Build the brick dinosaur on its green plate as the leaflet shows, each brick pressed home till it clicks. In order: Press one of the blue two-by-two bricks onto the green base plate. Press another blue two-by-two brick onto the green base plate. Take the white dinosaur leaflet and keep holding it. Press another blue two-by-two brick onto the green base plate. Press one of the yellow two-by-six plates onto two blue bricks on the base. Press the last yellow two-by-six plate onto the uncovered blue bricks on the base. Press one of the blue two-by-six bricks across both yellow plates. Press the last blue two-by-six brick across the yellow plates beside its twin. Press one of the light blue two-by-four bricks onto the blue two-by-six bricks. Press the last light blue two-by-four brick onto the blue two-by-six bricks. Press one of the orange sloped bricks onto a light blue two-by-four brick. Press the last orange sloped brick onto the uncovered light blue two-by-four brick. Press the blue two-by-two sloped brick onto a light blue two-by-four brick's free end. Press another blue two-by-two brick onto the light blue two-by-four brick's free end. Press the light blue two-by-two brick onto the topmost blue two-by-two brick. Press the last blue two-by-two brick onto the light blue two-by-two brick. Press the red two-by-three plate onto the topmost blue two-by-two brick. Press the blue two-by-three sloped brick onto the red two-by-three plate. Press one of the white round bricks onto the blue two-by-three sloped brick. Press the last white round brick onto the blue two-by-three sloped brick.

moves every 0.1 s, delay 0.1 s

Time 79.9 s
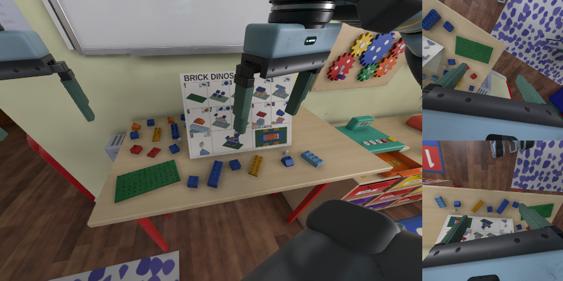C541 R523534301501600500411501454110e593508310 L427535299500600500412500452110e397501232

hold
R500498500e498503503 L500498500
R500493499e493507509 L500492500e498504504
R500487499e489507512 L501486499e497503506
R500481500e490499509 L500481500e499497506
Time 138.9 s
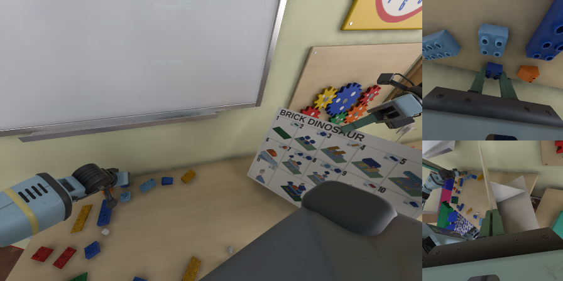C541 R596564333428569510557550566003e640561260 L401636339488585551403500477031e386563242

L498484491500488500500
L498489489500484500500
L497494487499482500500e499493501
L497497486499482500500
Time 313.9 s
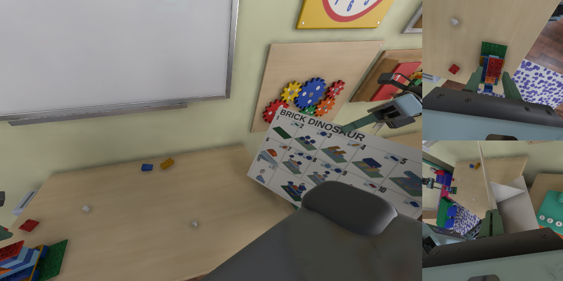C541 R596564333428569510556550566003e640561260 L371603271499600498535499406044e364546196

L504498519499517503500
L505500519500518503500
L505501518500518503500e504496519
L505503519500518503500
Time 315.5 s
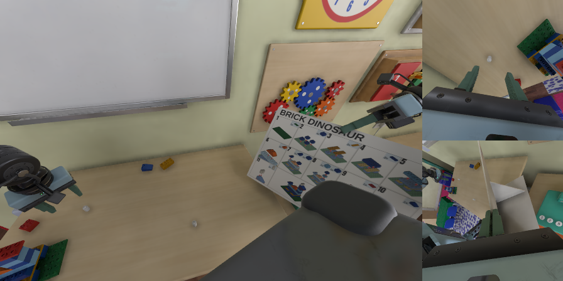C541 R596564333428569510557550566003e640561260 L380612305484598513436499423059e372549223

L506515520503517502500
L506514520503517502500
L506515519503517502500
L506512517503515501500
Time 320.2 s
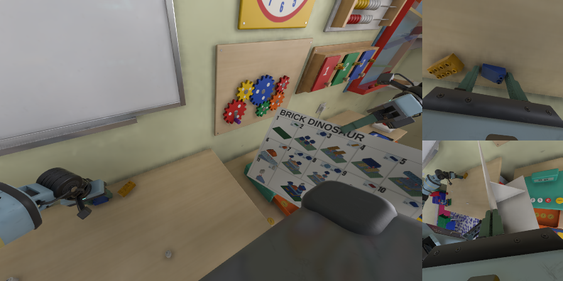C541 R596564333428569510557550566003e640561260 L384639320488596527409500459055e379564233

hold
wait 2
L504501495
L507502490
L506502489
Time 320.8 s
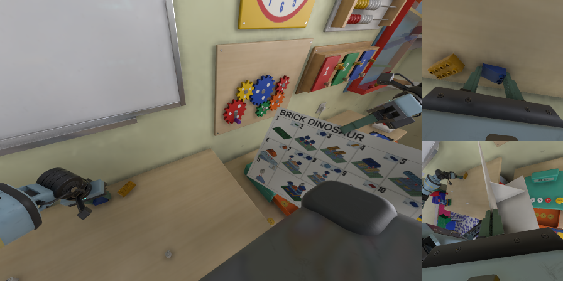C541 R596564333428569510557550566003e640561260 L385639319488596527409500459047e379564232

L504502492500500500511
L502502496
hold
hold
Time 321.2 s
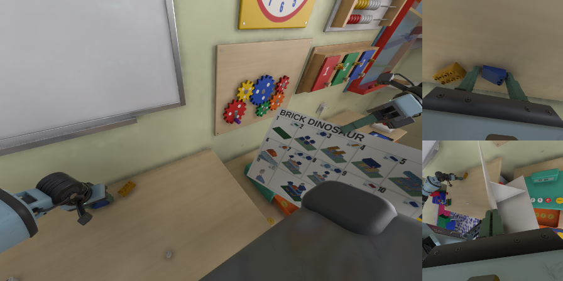C541 R596564333428569510557550566003e640562260 L387639316488595527409500459058e378564230

hold
hold
L499493499500498500500
L499485500501496501500
L499483502503491501500
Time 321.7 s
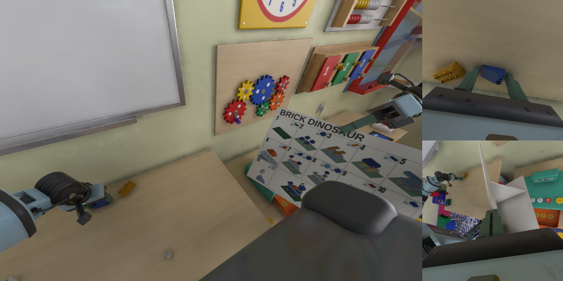C541 R596564333428569510557550566003e640561260 L387638316487595527410500457059e377563230

L499488502504487502500
L499492501504484503500
L499494501504483503500
L498496501504482503500
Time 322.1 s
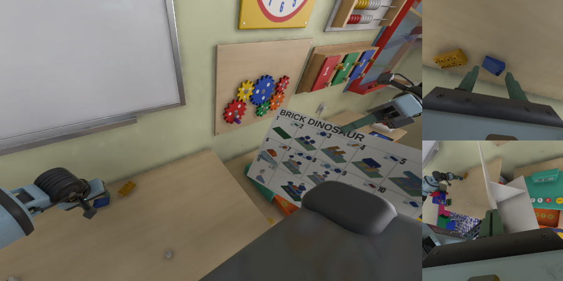C541 R596564333428569510557550566003e640561260 L386633316478593529420500440059e377561229

L498496501504482504493
L498497500504483504500
L498497500503483505500
L498498500503483505500
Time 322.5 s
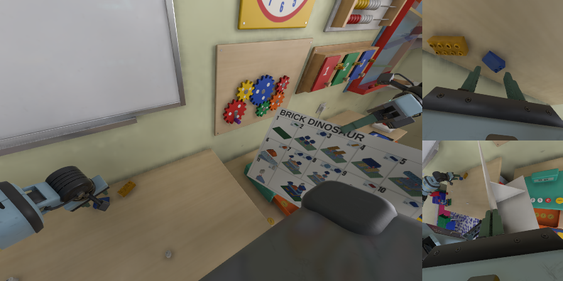C541 R596564333428569510557550566003e640561260 L385631317466590527438500421052e378562232

L498498499503483505500
L498498499502482505500
L498498499502482505500
L499498499502483505500
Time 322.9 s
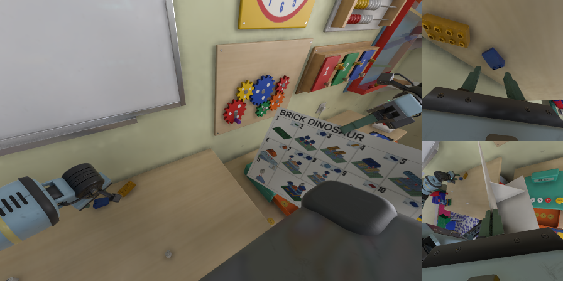C541 R596564333428569510557550566003e640562260 L385630317453586520461500408052e382563236

L498498499502483505500
L499498499501483506500
L499498498500483506500
L499498498500483506500
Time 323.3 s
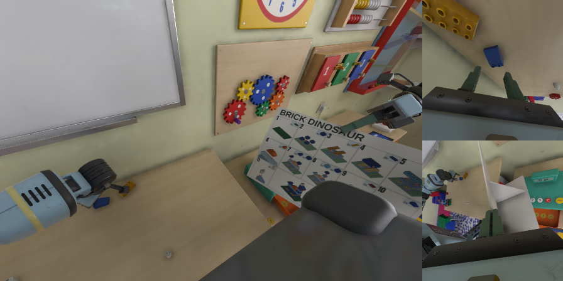C541 R596564333428569510557550566003e640561260 L384629316442581508486500401052e387564242

L499499498500483505500
L500499498500483505500
L499499498500482506500
L499499498499482506500
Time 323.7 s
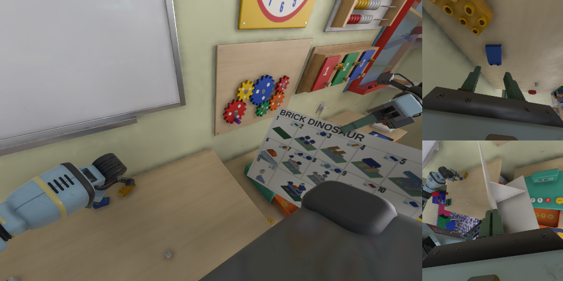C541 R596564333428569510557550566003e640561260 L384629315436576492512500401052e394566249

L500499498498483505500
L501498498498486505500
L501499498499489504500
L500499498499492503500
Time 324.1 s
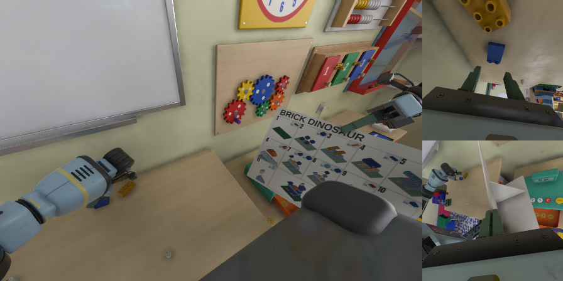C541 R596564333428569510557550566003e640561260 L384628314434571475535500406052e403568255

L499499499500495501500
hold
L500500500500500500500
hold
hold
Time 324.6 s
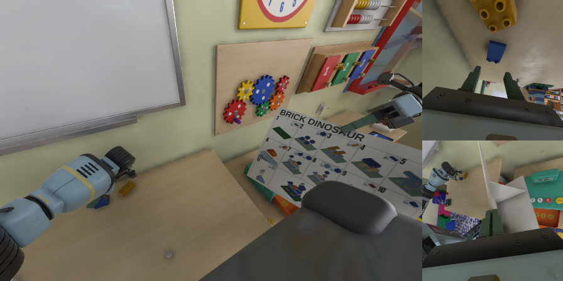C541 R596564333428569510557550566003e640561260 L384628314435570471541500409052e407568257

hold
L500511502500499500500
L500521504
L500523503
L500516501
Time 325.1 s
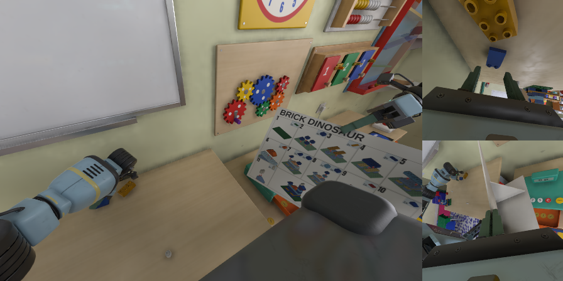C541 R596564333428569510557550566003e640561260 L384632315435570470542500409052e411571259

L500509500
hold
L500500500
L500500500500500500460
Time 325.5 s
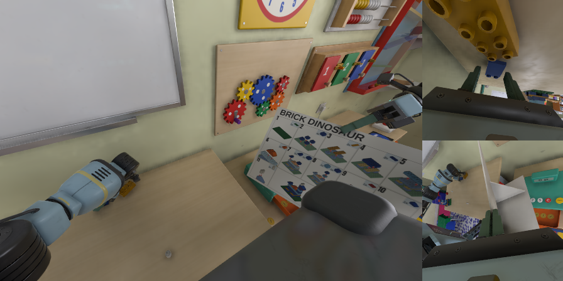C541 R596564333428569510557550566003e640562260 L384637315435570470542500409052e414573259

L500500500500500500460
L500500500500500500460
L500500499500500500465
hold
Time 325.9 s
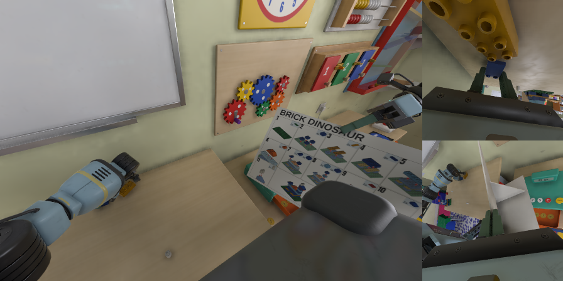C541 R596564333428569510557550566003e640561260 L384637315435570470542500409031e414573259

hold
hold
hold
L500489500
L502477498
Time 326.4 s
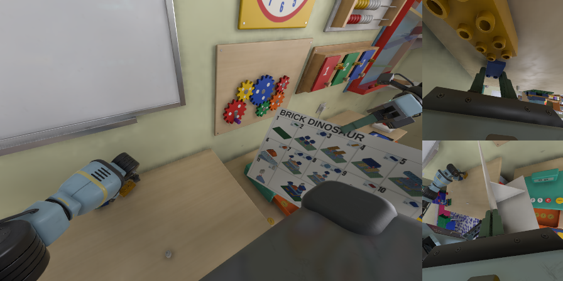C541 R596564333428569510557550566003e640561260 L384637315435570470542500409031e413573259

L509468491
L518468482e472476491
L526470474e474469492
L532473467e479466493
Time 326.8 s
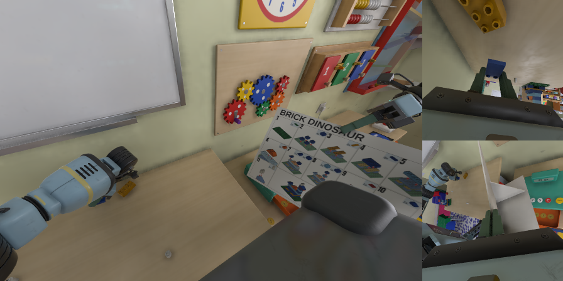C541 R596564333428569510556550566003e640561260 L388625311435570471541501409031e404565256

L536475464e485465495
L536475463e492463499
L536475463e497461500
L536475464499498500500e504458502
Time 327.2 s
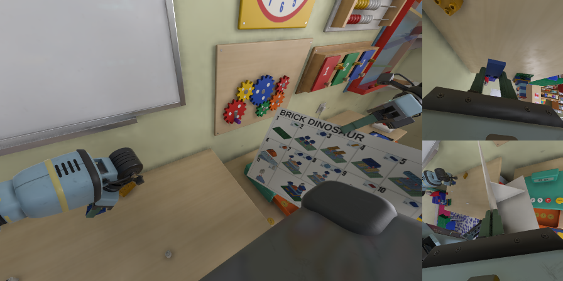C541 R596564333428569510557550566003e640561260 L403614297434570471541501409031e396550254

L534477466e510458504
L529479470e513460504
L520485479e512470503
L510491490e509481502
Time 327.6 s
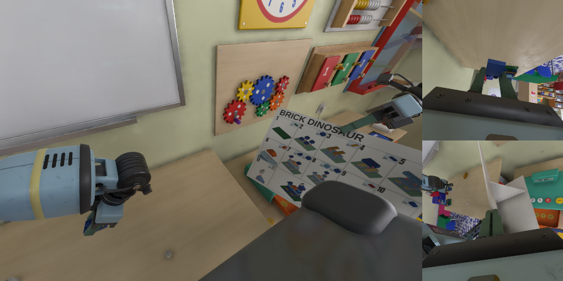C541 R596565333428569510556550566003e640562260 L416604283434569471542501409031e399533255

L495501505e507489502
L482510519e504501503
L472516530e502510504
L466521534
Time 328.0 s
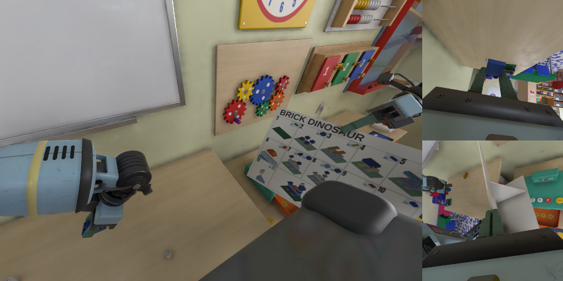C541 R596564333428569510556550566003e640562260 L415604284435569470543500409031e402528255

L463521536
L462521537501500500500
L463521537e506529508
L464521536
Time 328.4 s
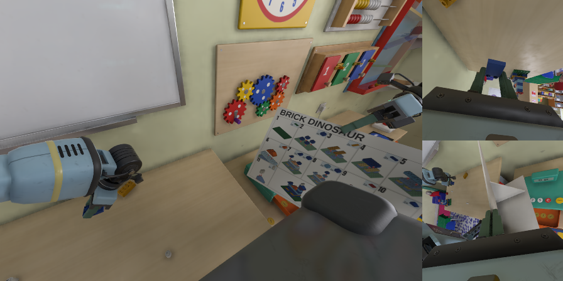C541 R596564333428569510557550566003e640561260 L400612299435570469543500410031e403536258

L468518532
L474515526
L483510517
L491506510
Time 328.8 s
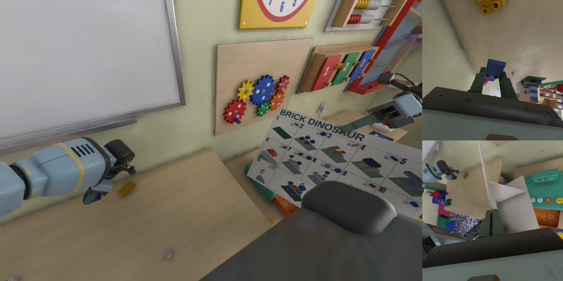C541 R596564333428569510557550566003e640561260 L386620312436570469544500410031e408548261

L496502505
hold
hold
hold
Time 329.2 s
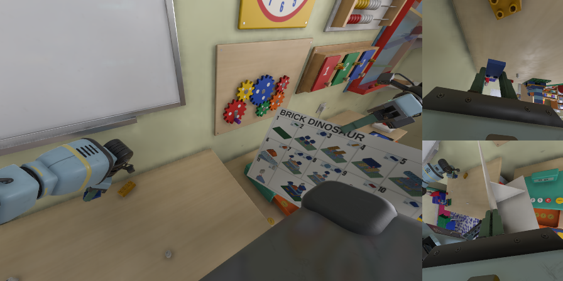C541 R596564333428569510556550566003e640561260 L384621315435570469543500410031e410551262

B498498502
B491493508
B482486517
B473479526
L503498499 B466473532
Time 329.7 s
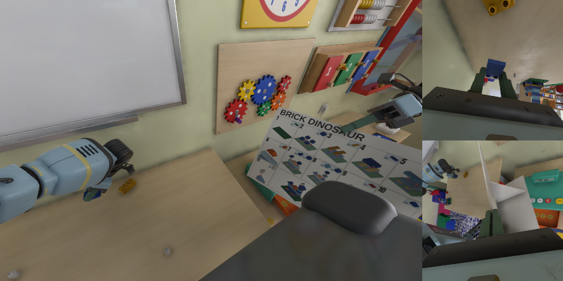C541 R596564333428569510557550566003e642561259 L384622315435570469543500410031e412551260

B461468537
B459465540
B458465541
B460467539
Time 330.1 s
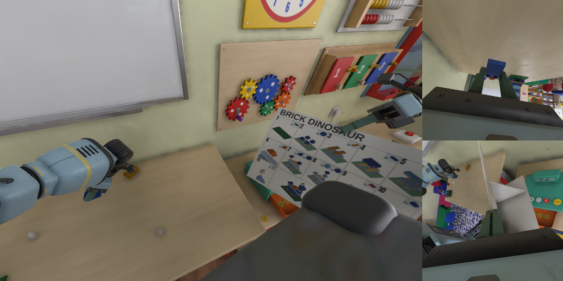C541 R596564333428569510557550566003e640561260 L384621315435570469543500410031e411551263

B463470535
B469474530
B476480523
B485488515
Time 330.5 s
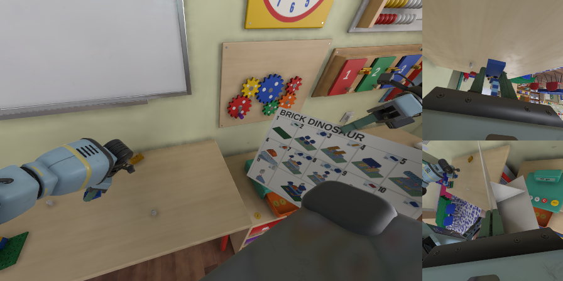C541 R596564333428569510556550566003e639562260 L384621315435570469543500410031e410551263

hold
hold
hold
hold
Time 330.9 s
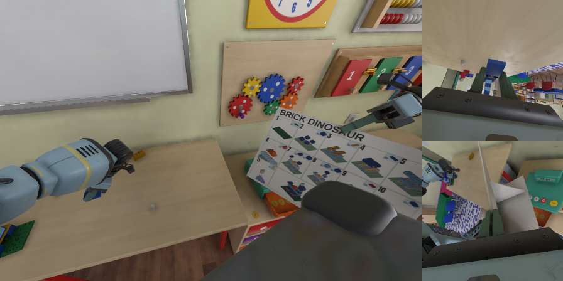C541 R596564333428569510556550566003e640561260 L384621315435570469543500410031e410551263

hold
hold
hold
hold
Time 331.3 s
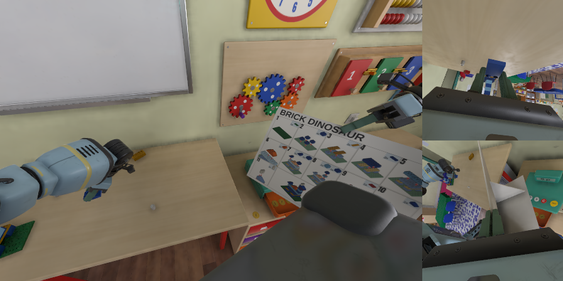C541 R596564333428569510556550566003e640561260 L384621315435570469543500410031e410551263

L493496496
L485491491
L474485486
L467482482
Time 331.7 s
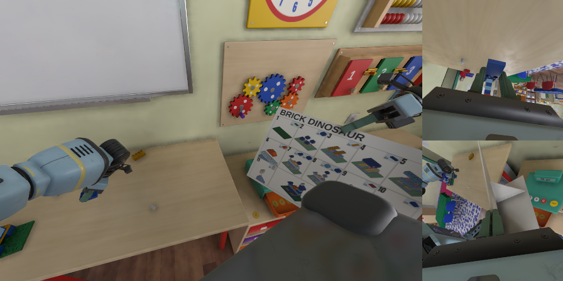C541 R596564333428569510556550566003e640561260 L381619313435570469543500410031e407549261

L463480479
L462479478
L461478478
L461478479e472490473
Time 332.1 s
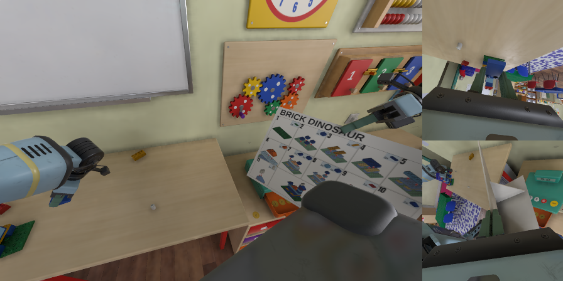C541 R596564333428569510556550566003e640561260 L366611305435570469543500410031e395540252

L461479479
L459481478
L459483478
L460487477
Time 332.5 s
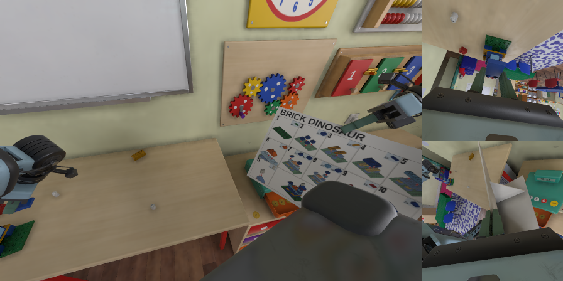C541 R596564333428569510557550566003e640561260 L349602295435570469543500410031e384535241

L462492479e483503476
L465496481
L472500485
L481501490
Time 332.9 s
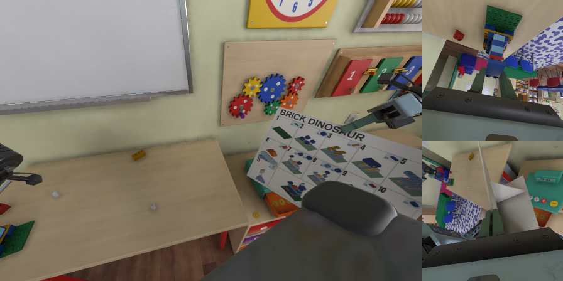C541 R596564333428569510556550566003e640561260 L332598286436570469543500410031e377535231

L491501495
L498501498
hold
L500500500
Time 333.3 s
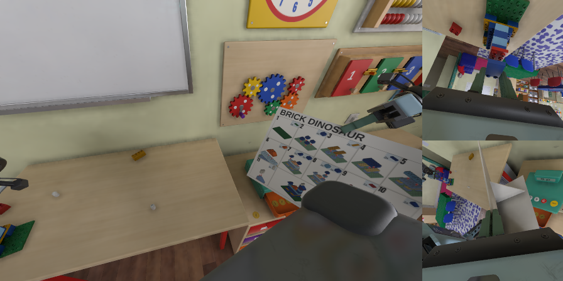C541 R596564333428569510557550566003e640561260 L327599283435570469543500410031e375536229

hold
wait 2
L501504500500501500500
L502508500
L501508500
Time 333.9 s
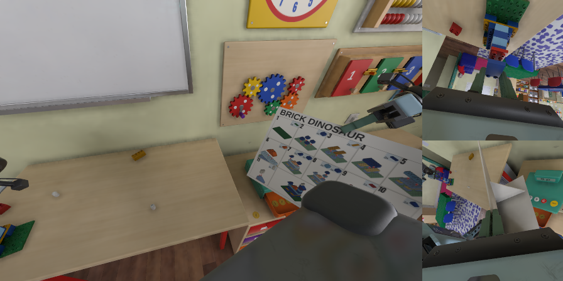C541 R596564333428569510557550566003e640561260 L327599283435570470543500410031e375536229

L500506500
L500504500
L500503500
L500502500
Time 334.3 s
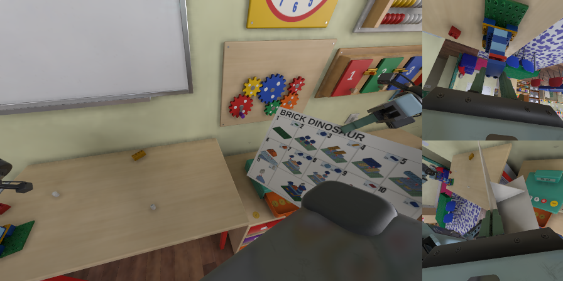C541 R596564333428569510557550566003e640561260 L328602283435570470542500409031e375537229

L500503500
hold
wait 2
L499506499500500499500
L499510499500500498500
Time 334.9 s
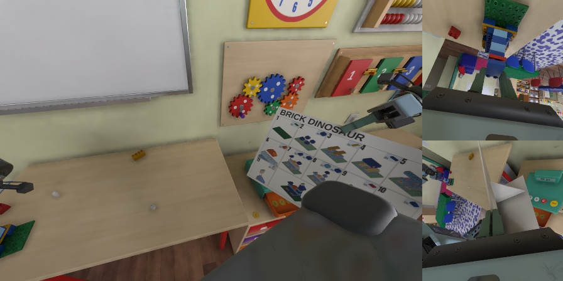C541 R596564333428569510556550566003e640561260 L328602283435570470542500409031e375537229

L498512499501500498500
L497513499501501498500
L498512499
L498511499
L499507500500500499500
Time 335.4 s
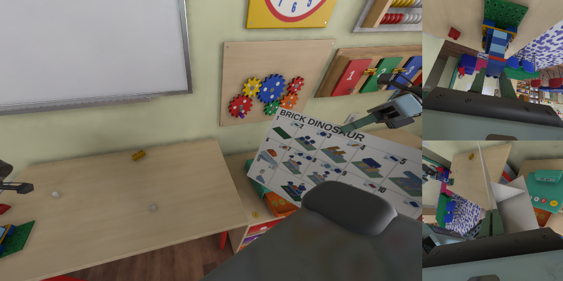C541 R596564333428569510556550566003e639562260 L327603284435570470542500409031e375538229

L500502500499500500500
L500501500
hold
hold
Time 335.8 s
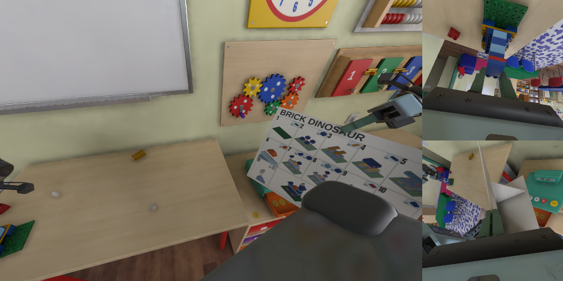C541 R596564333428569510557550566003e640561260 L328603283435570469542499409031e375538229

L500501500500500500513
hold
hold
hold
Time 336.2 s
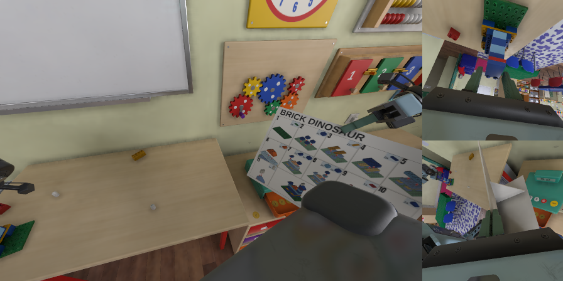C541 R596564333428569510556550566003e640561260 L328603283435570469542500409044e375538229

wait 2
L501490500
L504481501
L514480503502499498500
L525486505503497495492
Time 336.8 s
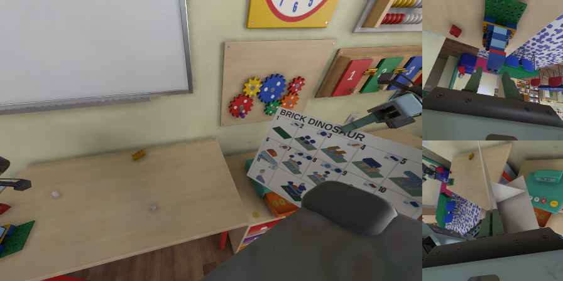C541 R596564333428569510556550566003e640561260 L329598284436570470542500409044e375536229

L537494509503495493500
L547502511504494491500
L552509512505494491500
L551513512505494491500
